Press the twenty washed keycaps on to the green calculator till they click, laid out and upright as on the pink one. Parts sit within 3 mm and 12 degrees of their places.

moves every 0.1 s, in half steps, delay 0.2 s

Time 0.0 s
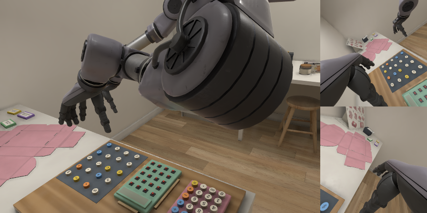C524 R429605487500600500419500559096t515488623i526605624m505606625r484606622l460602603e514506478 L446570386500600500581500441096t515512623i526395624m505394625r484394622l460398603e510515302

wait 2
Rr501490501l500498501
Rr504458494l505476507
Rr505437467l511447495
Rr503451447l512441467
Rr501480455l507464454
Rl501492467
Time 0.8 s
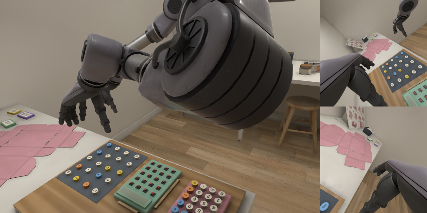C524 R429605487500600500419500559096t515488623i526605624m505606625r489540579l473539585e514506478 L446570386500600500581500441096t515512623i526395624m505394625r484394622l460398603e510515302

Rr500501493l499502486
Rl500501494
Rr500500499 B500500498
B502500493
B503500486
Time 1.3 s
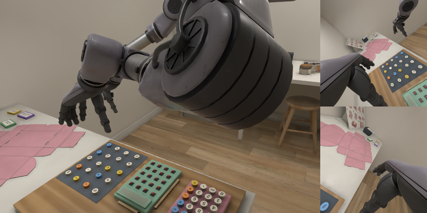C524 R429605487500600500419500559096t515488623i526605624m505606625r489540566l473538560e514506478 L446570387500600500581500441096t515512623i526395624m505394625r484394622l460398603e510515303

B505500478
B507500471
B508500465
B509500457
B511500451
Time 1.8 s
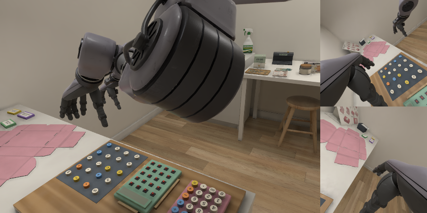C524 R435605503500600500426500567096t515488623i526605624m505606625r489540566l473538560e518506484 L441570401500600500574500433096t515512623i526395624m505394625r484394622l460398603e498515310

B513500445
B514500440
B514499436
B515499431
B517499427
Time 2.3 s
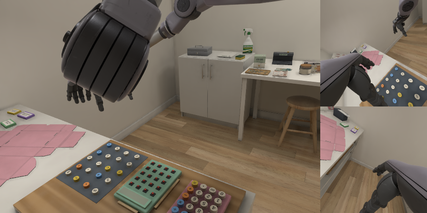C524 R452605534500600500442500582096t515488623i526605624m505606625r489540566l473538560e529506497 L436570433500600500558500418096t515512623i526395624m505394625r484394622l460398603e472515331

B518499422
B518499421
B518499418
B519499416
B519499417
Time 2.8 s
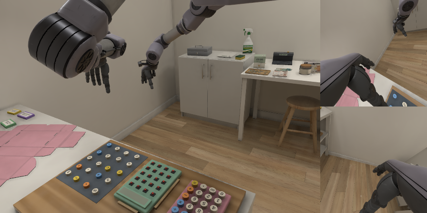C524 R482605565500600500466500594096t515488623i526605624m505606625r489540566l473538560e548506511 L440570473500600500534500406096t515512623i526395624m505394625r484394622l460398603e446515368

B519499415
B519499414
B518499416
B519499417
B518499419
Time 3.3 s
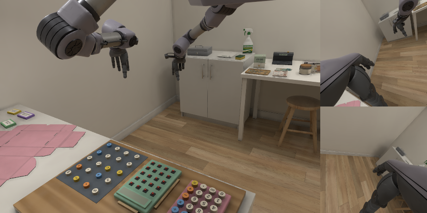C524 R531605593500600500500500600096t515488623i526605624m505606625r489540566l473538560e572506518 L460570520500600500500500400096t515512623i526395624m505394625r484394622l460398603e431515414

B518499422
B516500427
B515500432
B514500436
B514499438
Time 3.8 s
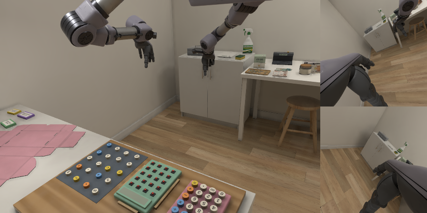C524 R571605601500600500525500597096t515488623i526605624m505606625r489540566l473538560e595506518 L484570548500600500475500403096t515512623i526395624m505394625r484394622l460398603e430515458

B513499445
B511500452
B509500458
B508500463
B507500470
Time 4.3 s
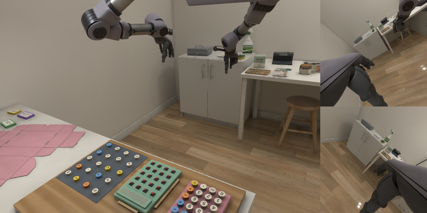C524 R607605600500600500545500589096t515488623i526605624m505606625r489540566l473538560e611506514 L510570567500600500455500411096t515512623i526395624m505394625r484394622l460398603e437515489

B505500477
B504500485
B502500493
B500501496
B497505494
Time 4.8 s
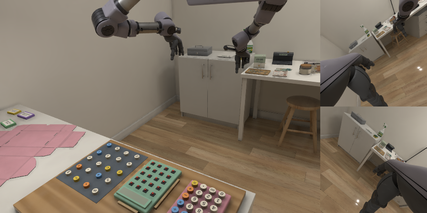C524 R617605598500600500551500586096t515488623i526605624m505606625r489540566l473538560e617506512 L519570571500600500449500414096t515512623i526395624m505394625r484394622l460398603e441515500

B493510488
B490515481
B487520474
B484525467
B481530461
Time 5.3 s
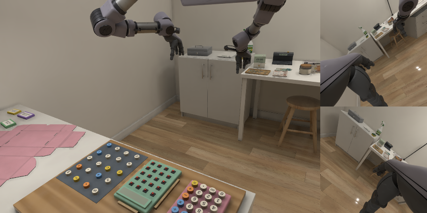C524 R618605593500600500556500583096t515488623i526605624m505606625r489540566l473538560e612506508 L518570573500600500444500417096t515512623i526395624m505394625r484394622l460398603e437515506

B478535456
B476539451
B474543445
B472547441
B470550437
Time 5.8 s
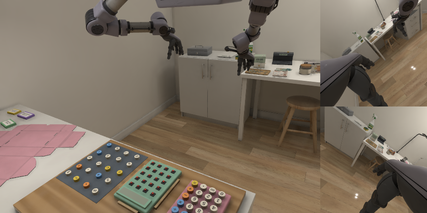C524 R618605582500600500569500572096t515488623i526605624m505606625r489540566l473538560e598506498 L516570578500600500431500428096t515512623i526395624m505394625r484394622l460398603e424515526

B468553433
B467555430
B465558427
B465560425
B464562422
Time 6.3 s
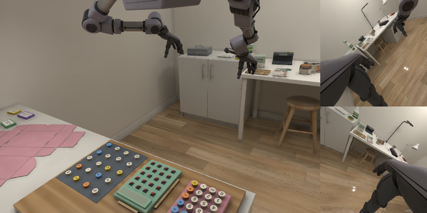C524 R613605562500600500587500550096t515488623i526605624m505606625r489540566l473538560e574506488 L514570587500600500413500450096t515512623i526395624m505394625r484394622l460398603e413515559

B463564419
B463564420
B463564421
B463564420
B463564419
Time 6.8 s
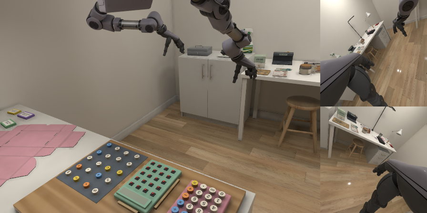C524 R604605545500600500597500525096t515488623i526605624m505606625r489540566l473538560e543506485 L516570596500600500403500475096t515512623i526395624m505394625r484394622l460398603e411515600

B464562422
B465560424
B465559427
B467555431
B469552434
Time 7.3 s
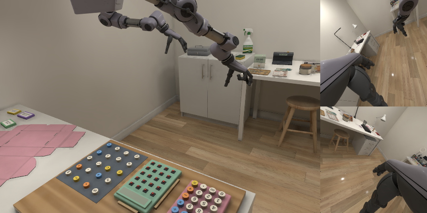C524 R590605531500600500600500496096t515488623i526605624m505606625r489540566l473538560e514506490 L520570605500600500400500504096t515512623i526395624m505394625r484394622l460398603e420515639

B470550437
B472546442
B474542447
B477538451
B480533458
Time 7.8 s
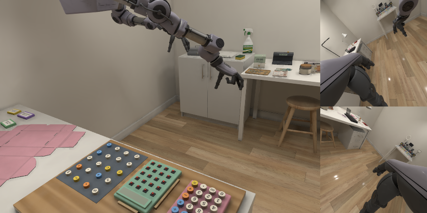C524 R575605522500600500596500472096t515488623i526605624m505606625r489540566l473538560e493506500 L525570611500600500404500528096t515512623i526395624m505394625r484394622l460398603e435515666

B482528463
B485523470
B488519476
B491514482
B494509488
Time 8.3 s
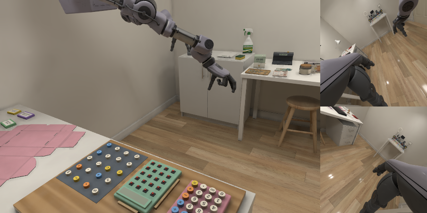C524 R567605519500600500592500461096t515488623i526605624m505606625r489540566l473538560e482506508 L528570613500600500408500539096t515512623i526395624m505394625r484394622l460398603e447515680

hold
hold
hold
hold
hold
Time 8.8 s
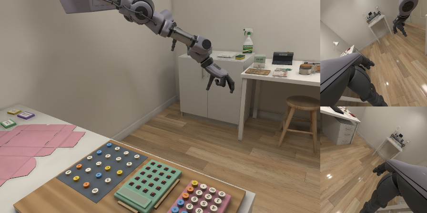C524 R566605519500600500591500459096t515488623i526605624m505606625r489540566l473538560e480506509 L528570613500600500409500541096t515512623i526395624m505394625r484394622l460398603e449515682

L500502500
R502500500e502500500 L500506500e500506500
R502502500e504500499 L500506500e502504502
hold
hold
hold
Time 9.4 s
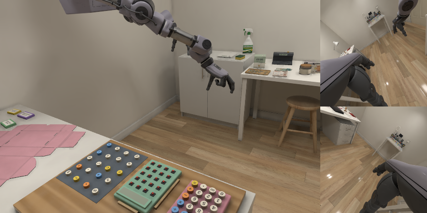C524 R566605519500600500591500459096t515488623i526605624m505606625r489540566l473538560e481506509 L528571613500600500409500541096t515512623i526395624m505394625r484394622l460398603e449515682

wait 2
R503500494500502498500
R511500476499504492500
R521498451500508484500
R532498423500510474500
R538494394501512464500
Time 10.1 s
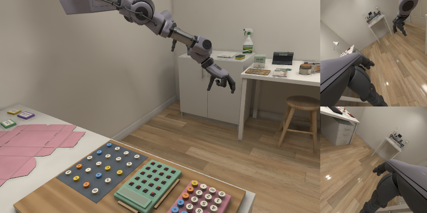C524 R569605514506600500590494456096t515488623i526605624m505606625r489540566l473538560e480507507 L528571613500600500409500541096t515512623i526395624m505394625r484394622l460398603e449515682

R537488372500512458500
R530482353501510451500
R517476342503504449500
R498470335503496451500
R471468336502486455500e438552428
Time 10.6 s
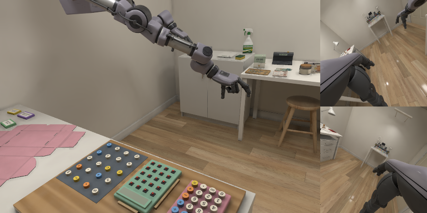C524 R578601483540592499578465449096t515488623i526605624m505606625r489540566l473538560e472517493 L528571613500600500409500541096t515512623i526395624m505394625r484394622l460398603e449515683

R446468342503478463500e425554427
R418476362507470477500e418550429
R392484374509464493500e409544426
R365492385510462511500e405534426
R344500394510464529500
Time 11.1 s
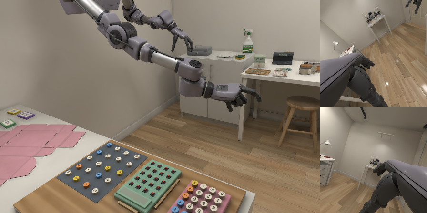C524 R562593439564575517574444463096t515488623i526605624m505606625r489540566l473538560e453530473 L528571613500600500409500541096t515512623i526395624m505394625r484394622l460398603e449515683

R325504399510470547500
R315502404510480559500
R309496405507492568500
R312486409504502572500
R321474414500512571500
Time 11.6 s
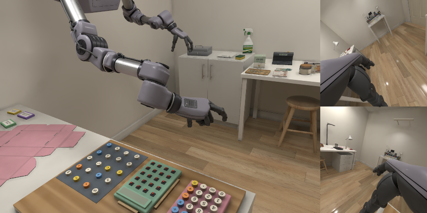C524 R513593412521591535597486479096t515488623i526605624m505606625r489540566l473538560e426533456 L528571613500600500409500541096t515512623i526395624m505394625r484394622l460398603e449515682

R340462425495518565500
R358456435492522560500
R384454447491522550500
R410458462489520540500
R434466473492516529500
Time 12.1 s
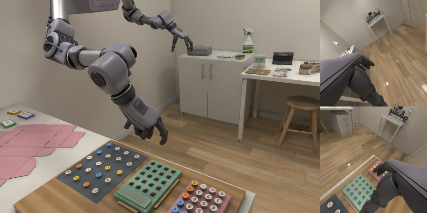C524 R472585394476592532586535464096t515488623i526605624m505606625r489540566l473538560e408528446 L528571613500600500409500541096t515512623i526395624m505394625r484394622l460398603e449515682

R459478483495512519500
R483490492
hold
hold
hold
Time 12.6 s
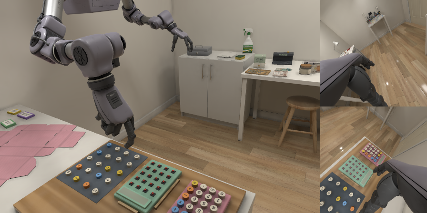C524 R459578389462588530574548452096t515488623i526605624m505606625r489540566l473538560e404526444 L528571613500600500409500541096t515512623i526395624m505394625r484394622l460398603e449515682

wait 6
R500502500
R500510500e500510500 L500508500e500508500
R500522500e500524500 L500524500e500524500
R500538500e500538500 L500540500e498542498
R500550500e502546502 L500550500e490558489
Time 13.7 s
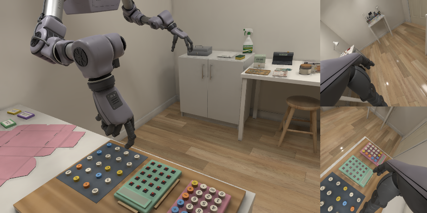C524 R459579389462588530574548453096t515488623i526605624m505606625r489540566l473538560e404528444 L528572613500600500409500541096t515512623i526395624m505394625r484394622l460398603e449518682

R500552500e503546504 L500552500e488562487
R500548500e502544502 L500548498e493554491
R500542500e500542500 L500542500e498546498
R500540500e500540500 L500540500e500540500
R500540500e500540500 L500540500e502540502
